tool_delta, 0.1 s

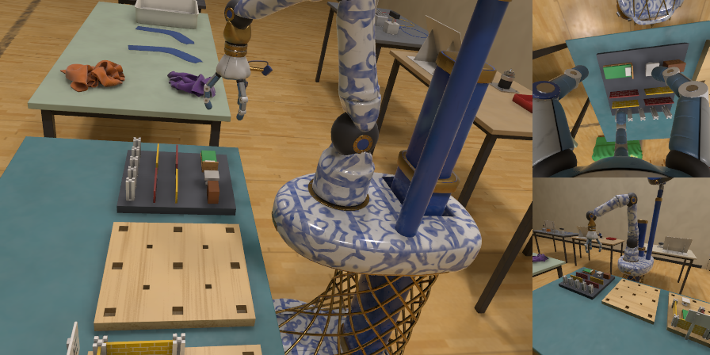R -30 495 1181, 1 100 0, -46 0 -89, 98, tips 0 -59 147, 48 28 147, -48 28 147. Base. Camera 692, 8 51 86, 99 -15 0

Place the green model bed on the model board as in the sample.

R485504521499499519490t500506500i494496499m506496500 B500500500
